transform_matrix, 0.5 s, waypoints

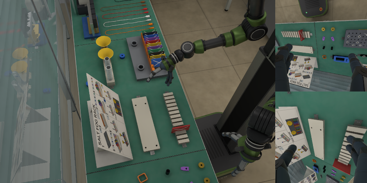R 445 -209 157, 50 22 -84, -86 4 -50, 118, tips 0 -68 145, 12 67 146, -12 67 147. L 366 339 371, 11 -26 -96, 24 94 -23, 126, tips 0 75 145, 12 -74 147, -12 -74 147. Base. Camera 807 560 1299, -17 -54 -83, -95 30 0
right matrix: 0.081 -0.864 0.496 0.445 -0.974 0.037 0.223 -0.209 -0.211 -0.501 -0.839 0.157; gripper: 0.118; thumb: 0.000 -0.068 0.145; index: 0.012 0.067 0.146; middle: -0.012 0.067 0.147
left matrix: -0.965 0.242 0.105 0.366 0.207 0.942 -0.263 0.339 -0.163 -0.232 -0.959 0.371; gripper: 0.126; thumb: 0.000 0.075 0.145; index: 0.012 -0.074 0.147; middle: -0.012 -0.074 0.147
base: 0.000 0.000 0.000

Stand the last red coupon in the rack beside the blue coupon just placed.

right matrix: -0.141 -0.950 0.278 0.416 -0.988 0.153 0.021 -0.013 -0.063 -0.272 -0.960 0.135; index: 0.012 0.066 0.146
left matrix: -0.965 0.241 0.105 0.366 0.207 0.942 -0.264 0.339 -0.163 -0.233 -0.959 0.372
